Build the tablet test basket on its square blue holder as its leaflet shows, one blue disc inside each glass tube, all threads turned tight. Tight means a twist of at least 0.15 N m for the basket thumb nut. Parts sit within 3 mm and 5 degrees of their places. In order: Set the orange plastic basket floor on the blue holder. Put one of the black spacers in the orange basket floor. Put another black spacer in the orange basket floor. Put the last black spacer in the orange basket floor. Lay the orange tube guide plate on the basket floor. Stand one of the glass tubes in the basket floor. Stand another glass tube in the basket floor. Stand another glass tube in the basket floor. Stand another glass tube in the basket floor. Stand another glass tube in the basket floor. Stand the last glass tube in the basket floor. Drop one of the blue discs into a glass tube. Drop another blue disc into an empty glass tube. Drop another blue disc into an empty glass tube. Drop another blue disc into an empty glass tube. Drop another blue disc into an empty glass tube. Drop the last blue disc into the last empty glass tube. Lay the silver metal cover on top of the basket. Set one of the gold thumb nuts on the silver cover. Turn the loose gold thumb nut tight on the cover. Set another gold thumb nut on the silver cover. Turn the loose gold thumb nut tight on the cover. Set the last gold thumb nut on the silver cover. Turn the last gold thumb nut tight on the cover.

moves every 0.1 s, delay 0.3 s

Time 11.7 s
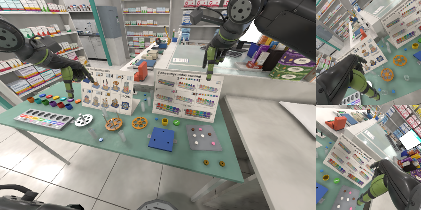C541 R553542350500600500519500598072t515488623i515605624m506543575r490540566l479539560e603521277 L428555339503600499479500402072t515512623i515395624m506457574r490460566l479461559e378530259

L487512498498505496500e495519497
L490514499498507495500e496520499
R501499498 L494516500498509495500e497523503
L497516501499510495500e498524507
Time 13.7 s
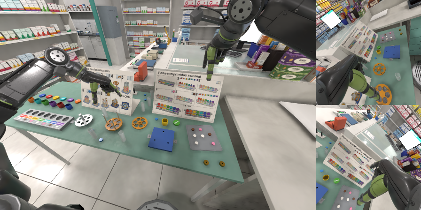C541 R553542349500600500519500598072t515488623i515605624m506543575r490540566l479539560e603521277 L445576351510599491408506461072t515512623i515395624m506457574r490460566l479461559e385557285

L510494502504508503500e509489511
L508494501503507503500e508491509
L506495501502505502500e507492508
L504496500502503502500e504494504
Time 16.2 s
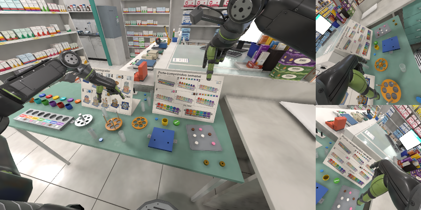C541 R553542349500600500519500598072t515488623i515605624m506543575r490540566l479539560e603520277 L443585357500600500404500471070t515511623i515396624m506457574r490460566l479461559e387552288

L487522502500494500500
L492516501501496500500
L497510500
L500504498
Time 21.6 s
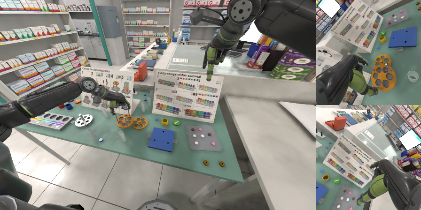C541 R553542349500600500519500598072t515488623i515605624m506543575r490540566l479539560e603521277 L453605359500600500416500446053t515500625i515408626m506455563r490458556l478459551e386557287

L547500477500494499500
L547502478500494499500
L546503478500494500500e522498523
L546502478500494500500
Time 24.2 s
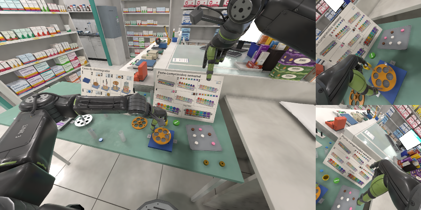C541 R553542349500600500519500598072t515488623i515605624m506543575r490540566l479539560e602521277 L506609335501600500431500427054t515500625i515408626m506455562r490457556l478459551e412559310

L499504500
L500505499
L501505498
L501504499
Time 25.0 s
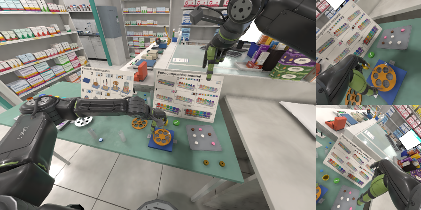C541 R553542349500600500519500598072t515488623i515605624m506543575r490540566l479539560e602521277 L506613335504600498432501427054t515500625i515408626m506455562r490457556l478459551e411561310

Lt500504500i500496500
Lt500506500i500493500m500501503r500502502l500501501
Lt500506499m500502507r500501504l501503503
Lt500503500m500502508r500503504l501502505
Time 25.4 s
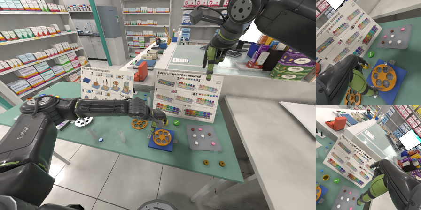C541 R553542349500600500519500598072t515488623i515605624m506543575r490540566l479539560e602521277 L506614335504600498432501427057t515502625i515406626m506455562r490457556l478459551e412561310

Lt500500501m500501507r500501506l500501503
Lm500500505r500501503l500500502
Lr500500502l500500502
Lr500500502
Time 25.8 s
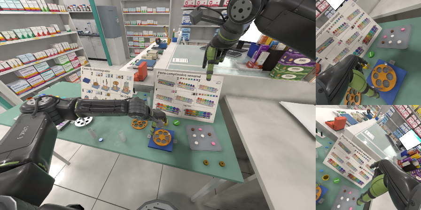C541 R553542349500600500519500598072t515488623i515605624m506543575r490540566l479539560e602521277 L506614335504600498432501427066t515509624i515399625m506457569r490459559l479461554e411561310

R500499499 Lt500499500l501500502
Lr500500502
Lt500499500m500500501r500500502l501500502
hold
L499500499l500500501
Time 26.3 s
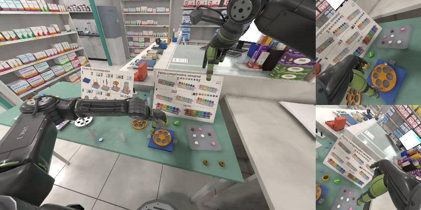C541 R553542349500600500519500598072t515488623i515605624m506543575r490540566l479539560e602521277 L506614335504600498432501427064t515507624i515399625m506457574r490460564l479461558e411561310

Lt500501500
hold
hold
hold
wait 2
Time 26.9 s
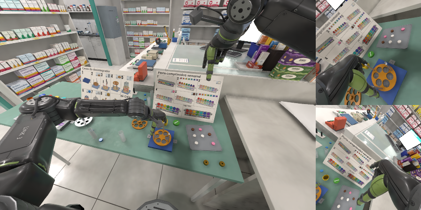C541 R553542349500600500519500598072t515488623i515605624m506543575r490540566l479539560e602521277 L506614336504600498432501427065t515508624i515399625m506457574r490460566l479461559e411561310

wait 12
Li500499500
hold
hold
hold
Lt500499500
Li500501500
hold
hold
hold
Li500498499
Li500497498
Li500497498
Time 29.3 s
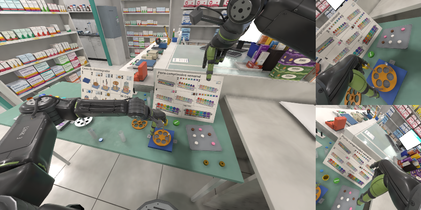C541 R553542349500600500519500598072t515488623i515605624m506543575r490540566l479539560e602521277 L506614335504600498432501427065t515508624i515399625m506457574r490460566l479461559e411561310

Li500497498
Li500496498
Li500495497
Li500494497
Li500493497
Li500493496
Li500494497
Li500500499
Li500502501
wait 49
L500493499
L498486500
L492481503
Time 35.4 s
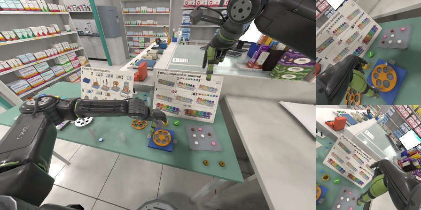C541 R553542349500600500519500598072t515488623i515605624m506543575r490540566l479539560e602521277 L506614336504600498432501427065t515507624i515399625m506457574r490460566l479461559e411561310

L485479505500500501500
L472476507501501501500
L460474508501502501500
L453473507500502501500
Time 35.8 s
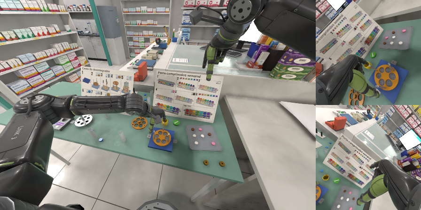C541 R553542349500600500519500598072t515488623i515605624m506543575r490540566l479539560e602521277 L503609337504600498432501427065t515507624i515399625m506457574r490460566l479461559e410559309

L452473506500502501500
L453474506500502501500
L457477506501502501500
L463481506501502501500e482495477
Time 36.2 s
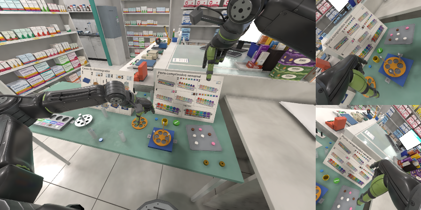C541 R553542349500600500519500598072t515488623i515605624m506543575r490540566l479539560e602521277 L486598340502600499430501428065t515507624i515399625m506457574r490460566l479461559e398554300

L469484505e487495482
L478488503
L486492501500501501500
L494496500
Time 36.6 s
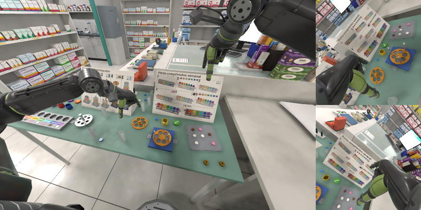C541 R553542349500600500519500598072t515488623i515605624m506543575r490540566l479539560e602521277 L469589343501600500428501430065t515507624i515399625m506457574r490460566l479461559e387552288

L498498499500500500500
hold
hold
hold
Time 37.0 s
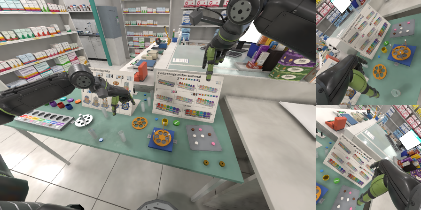C541 R553542350500600500519500598072t515488623i515605624m506543575r490540566l479539560e603521277 L463587344501600500427501431065t515507624i515399625m506457574r490460566l479461559e384551284

hold
L502498499
hold
hold
L501499499
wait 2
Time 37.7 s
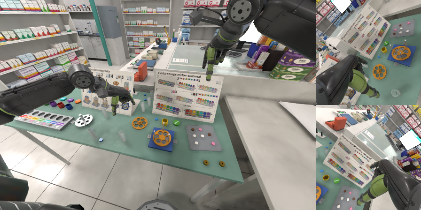C541 R553542349500600500519500598072t515488623i515605624m506543575r490540566l479539560e602521277 L463587344501600500428501431065t515507624i515399625m506457574r490460566l479461559e384551284

B501500501
B504502507
B509506517
B515509528
B520513537
B525516545
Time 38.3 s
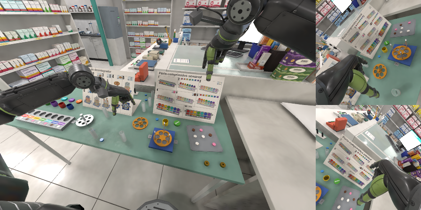C541 R553542350500600500519500598072t515488623i515605624m506543575r490540566l479539560e602521277 L463586345501600500428501431065t515507624i515399625m506457574r490460566l479461559e384551285

B529519554
B533521562
B536524568
B539526573
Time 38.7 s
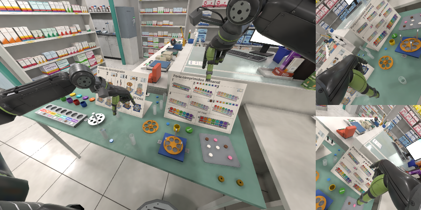C541 R553543350500600500519500598072t515488623i515605624m506543575r490540566l479539560e604521274 L463587345501600500428501431065t515507624i515399625m506457574r490460566l479461559e386551286

B541528577
B542529579
B543530582
B542529580
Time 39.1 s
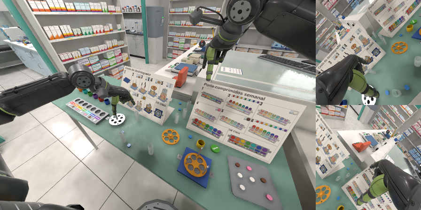C541 R553543350500600500519500598072t515488623i515605624m506543575r490540566l479539560e604521272 L463587344501600500428501431065t515507624i515399625m506457574r490460566l479461559e386551285

B542529580
B541528578
B539526574
B537524569
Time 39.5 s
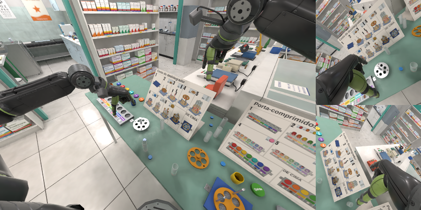C542 R553543349500600500519500598072t515488623i515605624m506543575r490540566l479539560e605521271 L463587344501600500428501431065t515507624i515399625m506457574r490460566l479461559e387551284

B533522562
B530520556
B525517548
B521513539
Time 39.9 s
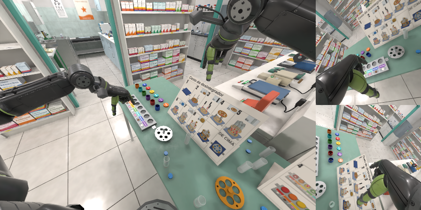C542 R553542349500600500519500598072t515488623i515605624m506543575r490540566l479539560e605521272 L463587344501600500428501431065t515507624i515399625m506457574r490460566l479461559e386551284

B516510529
B511506519
B505503510
hold
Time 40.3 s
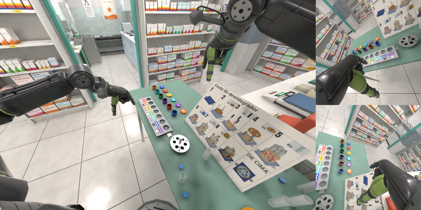C542 R553542349500600500519500598072t515488623i515605624m506543575r490540566l479539560e604521274 L463587344501600500428501431065t515507624i515399625m506457574r490460566l479461559e386551283

hold
hold
hold
hold
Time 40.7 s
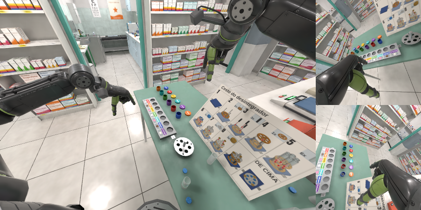C541 R553542349500600500519500598072t515488623i515605624m506543575r490540566l479539560e603521276 L463587344501600500428501431065t515507624i515399625m506457574r490460566l479461559e384551284

hold
hold
hold
hold
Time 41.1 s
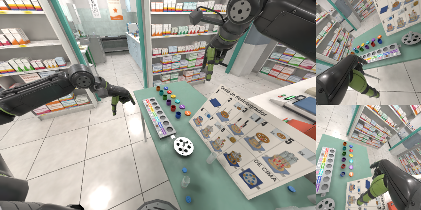C541 R553542350500600500519500598072t515488623i515605624m506543575r490540566l479539560e602521277 L463587344501600500428501431065t515507624i515399625m506457574r490460566l479461559e384551284

hold
hold
hold
hold
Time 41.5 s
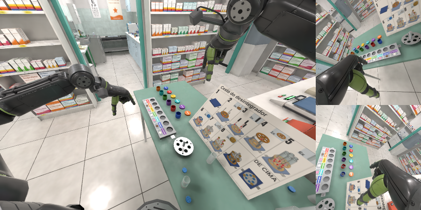C541 R553542349500600500519500598072t515488623i515605624m506543575r490540566l479539560e602521277 L463587344501600500428501431065t515507624i515399625m506457574r490460566l479461559e384551284

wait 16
R503500499t500501501i500498501
R512503498500497500500t500512502i500483502
R524506498500494500500t500512501
R537510497500492501500t500513501i500487500
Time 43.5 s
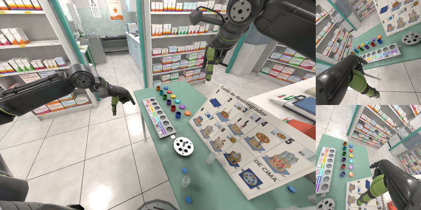C541 R553542349500600500519500598072t515488623i515605624m506543575r490540566l479539560e602521277 L463587344501600500428501431065t515507624i515399625m506457574r490460566l479461559e384551284

R547513497500490501500i500491499
R552515497500488500500i500489500
R554515497501488500500t500503498i500488500e528520477
R554514497501488501500t500507499i500488500e525518476
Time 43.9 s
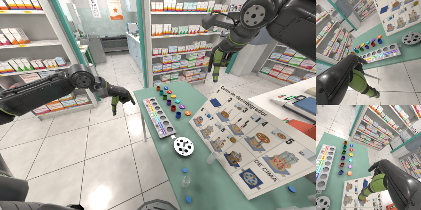C541 R562545349500600500512500599051t515499626i515588626m506543575r490540566l479539560e610525273 L463587344501600500428501431065t515507624i515399625m506457574r490460566l479461559e385551284

R555513497500488501500t500510500i500495500
R554515496500487500500t500511500i500495500
R553519495500487500500t500511500i500496500
R549524493500486500500t500510500
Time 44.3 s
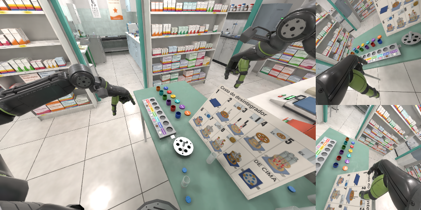C541 R584552349499600500494500600038t515507624i515575625m506543575r490540566l479539560e622534263 L463587344501600500428501431065t515507624i515399625m506457574r490460566l479461559e384551284

R545530491500486500500t500502499i500495499l500500499
R541536489500486500500t501514497i502483496m500500497r500500498l500500498
R536540487500486500500t500503499i500497499m500500499r500501500l500500499e508517486
R530543486500486500500t500514497i501490497m500500498r500500498l500500499e507515486
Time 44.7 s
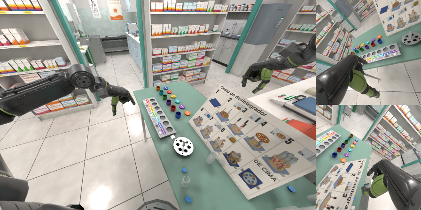C541 R607561347499600499475500597022t515520625i515570625m506543575r490540566l479539560e628542256 L463587344501600500428501431065t515507624i515399625m506457574r490460566l479461559e384551284

R527546484500486501500t499497501i498510502m500500502r500500501l500500501e505518488
R524548484500486501500i499508502
R521549482500487500500t500494502
R517544482501488499500
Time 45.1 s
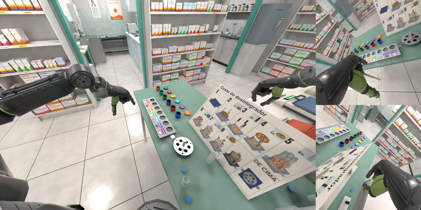C541 R622578342499600499455500590009t516528623i516560623m506543573r490540565l479539559e632550250 L463587344501600500428501431065t515507624i515399625m506457574r490460566l479461559e384551284

R515544482501488499500
R511539485501490499500
R507532489501494499500
R503522494501497499500
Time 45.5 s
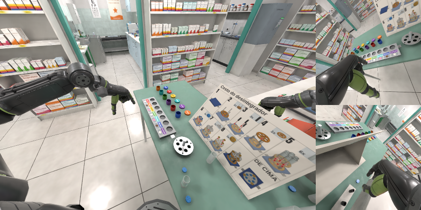C541 R632598335499600499439500579016t515525624i515568625m506543575r490540566l478539560e633557246 L463586344501600500428501431065t515507624i515399625m506457574r490460566l479461559e384551285

R501515496500498499500
hold
R499501499
hold
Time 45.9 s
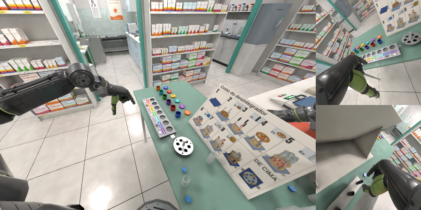C541 R636613331500600500431500572016t515525624i515568625m506543575r490540566l478539560e633563244 L463586344501600500428501431065t515507624i515399625m506457574r490460566l479461559e384551285

hold
hold
hold
R498497499
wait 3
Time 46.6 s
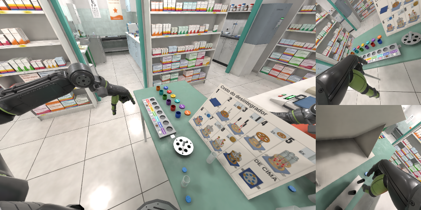C541 R636615330500600500430500572016t515525624i515568625m506543575r490540566l478539560e633563244 L463586344501600500428501431065t515507624i515399625m506457574r490460566l479461559e384551285

R499500500501500500500
R498502502
R498507501e499500505
R499511500
R499511499
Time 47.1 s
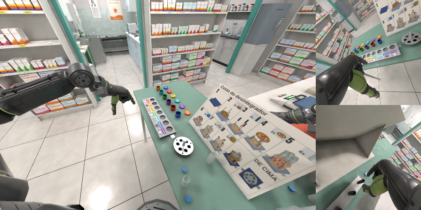C541 R635614331500600501430500572016t515525624i515568625m506543575r490540566l478539560e634563244 L463586344501600500428501431065t515507624i515399625m506457574r490460566l479461559e384551285

R499511499
R499508499
R500505499
hold
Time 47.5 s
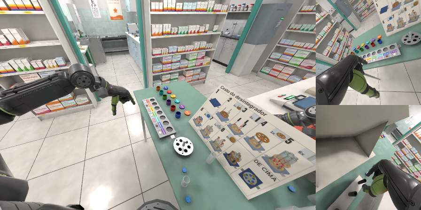C541 R635619331500600501430500572016t515525624i515568625m506543575r490540566l478539560e633565244 L463587344501600500428501431065t515507624i515399625m506457574r490460566l479461559e384551285

R499500499
Rt500506500i500495500
Rt500512500i501489500
Rt500505500i500494500
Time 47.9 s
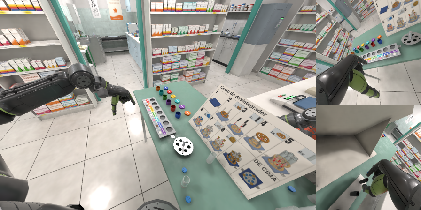C541 R635622331500600501430500572016t515525624i515568625m506543575r490540566l478539560e633566245 L463586344501600500428501431065t515507624i515399625m506457574r490460566l479461559e384551285

Rt500505499i500495499m500500498r500500499l501500499
Rt500503500i500496500m500501500r499500500l501500500
hold
Rt500500499i500499500
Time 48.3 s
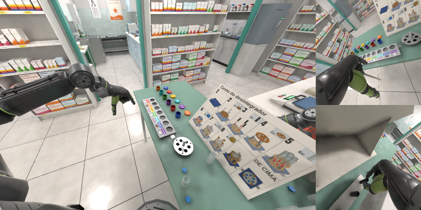C541 R635622331500600501430500572004t515533624i516560626m506543575r490540566l478539560e633566245 L463586344501600500428501431065t515507624i515399625m506457574r490460566l479461559e384551285

Rt500504498i501495498m500500498r500500499l500500499
Rt501509497i502491496m500500497r501500497l500500497
Rt501510497
Rt501511497i501491497m500500497r500500497l501500497
